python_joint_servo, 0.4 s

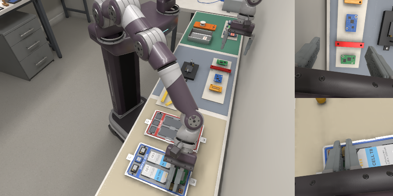R joints 9 67 31 33 114 -41 106, 649 -415 887, 30 -65 -69, -91 -41 0, 11. L joints 13 32 2 112 27 35 73, 456 219 1013, 9 -24 -97, -95 -31 -2, 94. Torso joints 764. Camera 756 -625 1550, -49 46 -74, 69 73 0
right.servo_j([0.154, 1.166, 0.541, 0.575, 1.988, -0.716, 1.855])
right.gripper.move(0.011)
left.servo_j([0.221, 0.557, 0.038, 1.952, 0.463, 0.602, 1.274])
left.gripper.move(0.094)
torso.move(0.764)

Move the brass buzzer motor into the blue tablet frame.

right.servo_j([0.154, 1.177, 0.536, 0.570, 1.990, -0.716, 1.853])
right.gripper.move(0.008)
left.servo_j([0.220, 0.558, 0.037, 1.951, 0.462, 0.603, 1.275])
